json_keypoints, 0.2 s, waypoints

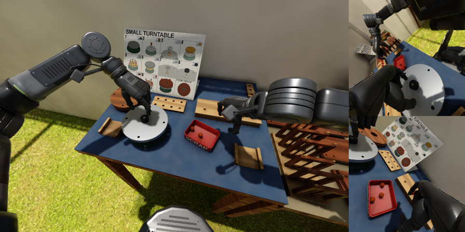R 449 -137 103, 1 1 -100, 95 31 2, 38, tips 15 11 113, 15 84 116, 6 44 74, -10 40 66, -22 39 60. L 469 171 121, 0 0 -100, 32 95 0, 36, tips 15 -12 125, 15 -82 125, 6 -43 74, -10 -40 66, -22 -40 59. Base. Head 6 40. Camera 156 7 464, 65 8 -76, 10 -100 -2
{"right": {"points": [447.5, -138.1, 222.6, 421.7, -146.2, 102.2, 476.6, -128.3, 103.1], "thumb": [15.3, 11.2, 113.4], "index": [14.9, 83.9, 115.6], "middle": [6.3, 44.0, 73.9], "ring": [-10.1, 40.0, 66.0], "little": [-21.5, 38.7, 59.8]}, "left": {"points": [469.3, 171.2, 240.6, 477.9, 197.4, 120.5, 459.8, 144.5, 120.7], "thumb": [15.1, -12.0, 124.7], "index": [15.3, -82.3, 125.5], "middle": [6.4, -43.2, 73.8], "ring": [-9.7, -40.4, 66.0], "little": [-21.5, -39.6, 59.1]}, "base": [0.0, 0.0, 0.000], "head": [0.099, 0.702]}

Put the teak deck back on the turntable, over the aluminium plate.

{"right": {"points": [470.6, -88.8, 219.2, 446.2, -97.0, 97.4, 507.8, -73.3, 101.5], "thumb": [15.3, 5.2, 122.4], "index": [14.7, 88.7, 124.2], "middle": [6.3, 44.0, 74.0], "ring": [-10.1, 40.0, 65.7], "little": [-21.2, 38.8, 59.9]}, "left": {"points": [503.3, 209.9, 233.3, 501.1, 239.7, 112.4, 497.2, 173.4, 114.4], "thumb": [15.2, -5.6, 124.6], "index": [14.8, -89.2, 125.4], "middle": [6.4, -43.6, 73.1], "ring": [-9.8, -40.4, 66.1], "little": [-21.3, -39.5, 58.8]}, "base": [0.0, 0.1, 0.000]}
